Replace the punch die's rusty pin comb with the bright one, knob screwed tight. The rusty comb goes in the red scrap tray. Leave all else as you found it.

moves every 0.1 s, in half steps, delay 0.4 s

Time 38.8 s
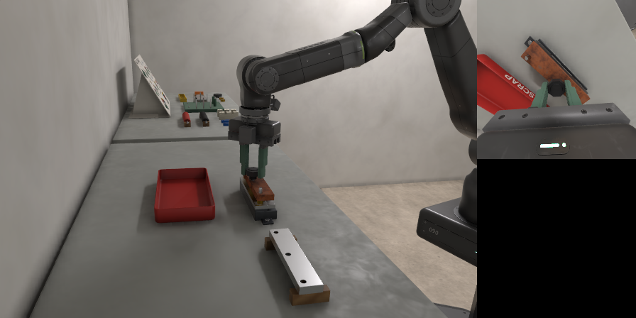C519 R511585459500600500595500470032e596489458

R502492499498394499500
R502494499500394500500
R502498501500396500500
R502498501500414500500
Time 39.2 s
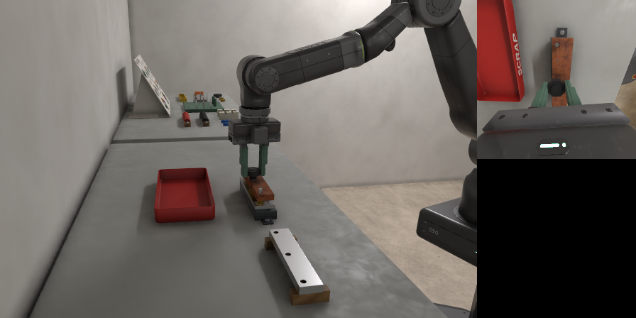C519 R511585459500600500588500547032e596489458

R502498501500438500500
R502498499500466500500
hold
hold
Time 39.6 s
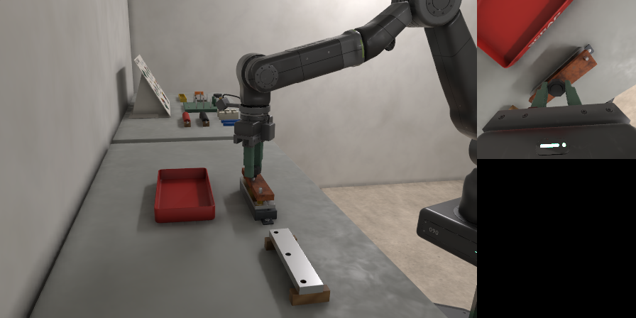C519 R511584459500600500530500595032e596489458

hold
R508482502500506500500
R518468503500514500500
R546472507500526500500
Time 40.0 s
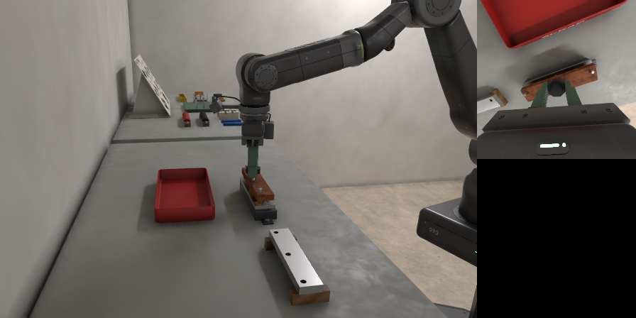C519 R511584459500600500509500600032e596489458

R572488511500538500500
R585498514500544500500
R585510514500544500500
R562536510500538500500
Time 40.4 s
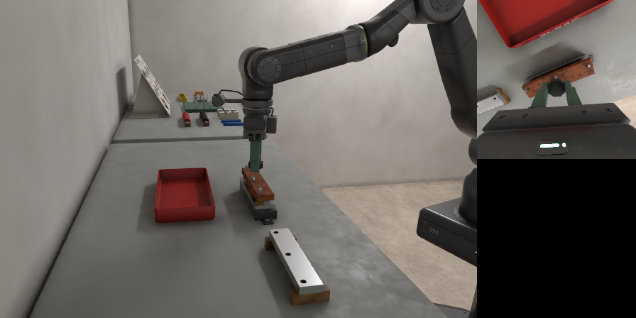C519 R515580460500600500520500598033e600485459

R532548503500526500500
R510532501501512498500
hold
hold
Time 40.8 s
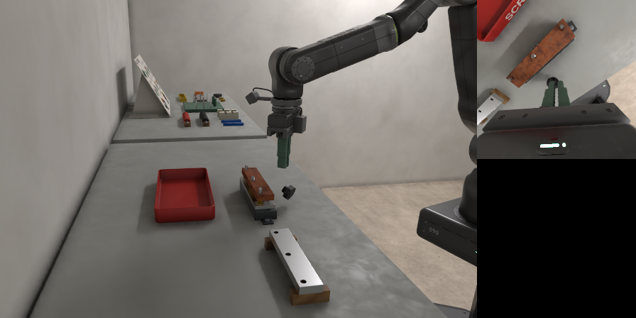C519 R531583463500600499549501587000e611477461

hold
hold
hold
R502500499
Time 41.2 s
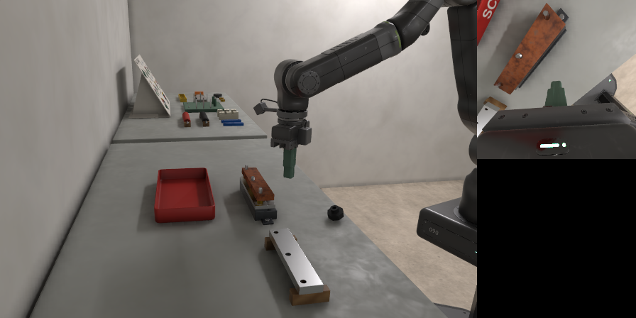C519 R532587463500600499554500584000e610478460

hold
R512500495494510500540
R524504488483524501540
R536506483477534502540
